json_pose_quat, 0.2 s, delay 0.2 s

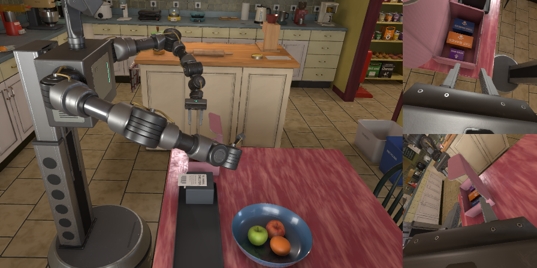R 623 -175 192, -13 90 -42, 87 -11 -49, 44. L 519 163 138, 0 -62 -79, -100 -1 1, 44. Base. Camera 553 -1214 832, 0 88 -48, 100 2 3
{"right": {"position": [0.623, -0.175, 0.192], "rotation": [0.491, -0.708, -0.454, -0.226], "gripper": 0.044}, "left": {"position": [0.519, 0.163, 0.138], "rotation": [0.233, 0.674, -0.663, 0.227], "gripper": 0.044}, "base": [0.000, 0.000, 0.000]}

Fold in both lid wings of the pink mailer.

{"right": {"position": [0.625, -0.175, 0.202], "rotation": [0.374, -0.727, -0.548, -0.176]}, "left": {"position": [0.544, 0.176, 0.169], "rotation": [0.176, 0.690, -0.682, 0.169]}}
